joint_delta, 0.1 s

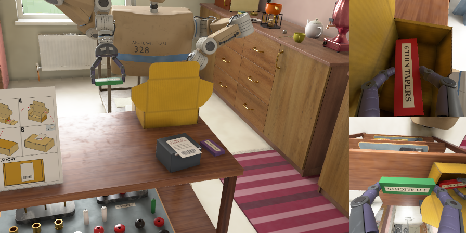R joints 144 38 -113 137 -68 10 91, 372 -233 960, 39 5 -92, -12 99 0, 107, tips 0 -64 146, 0 60 147. L joints 112 19 -117 103 -32 3 -161, 445 13 859, 21 -53 -82, -93 -37 0, 50, tips 0 32 146, 0 -34 146. Torso joints 390. Base. Camera 1789 -274 1497, -87 21 -44, 20 98 6

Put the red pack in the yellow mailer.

R500500500501500500501485t500509501i500485501 L468497487494517475480485t500490498i500514497 B500500500
